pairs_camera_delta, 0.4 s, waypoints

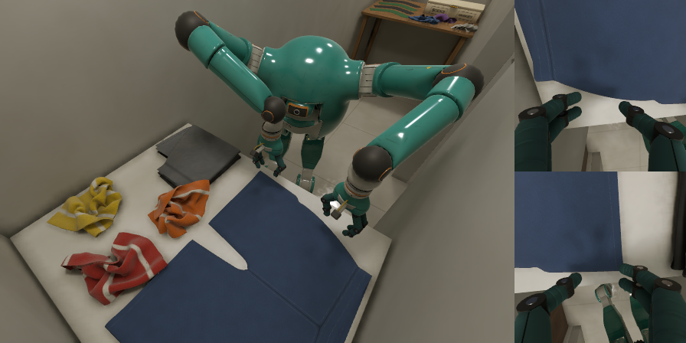R 37 -13 817, -3 66 75, -75 -51 42, 52, tips 0 -35 145, 12 34 147, -12 34 147. L 224 136 651, -3 65 76, -67 -57 47, 53, tips 0 35 146, 12 -35 147, -12 -35 147. Base. Camera 1490, 2 -65 -76

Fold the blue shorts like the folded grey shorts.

R: position x=-1 y=+10 z=+15 rotation rx=+0.3 ry=+0.3 rz=-0.3 grip=+1 thumb thumb_x=+0 thumb_y=-1 thumb_z=+0 index index_x=+0 index_y=+0 index_z=+0 middle middle_x=+0 middle_y=+0 middle_z=+0 | L: position x=+32 y=+72 z=-16 rotation rx=-0.9 ry=+6.8 rz=+8.7 grip=+1 thumb thumb_x=+0 thumb_y=+0 thumb_z=+0 index index_x=+0 index_y=+0 index_z=+0 middle middle_x=+0 middle_y=+0 middle_z=+0 | base forward=+0 left=+0 turn_left=+0.0
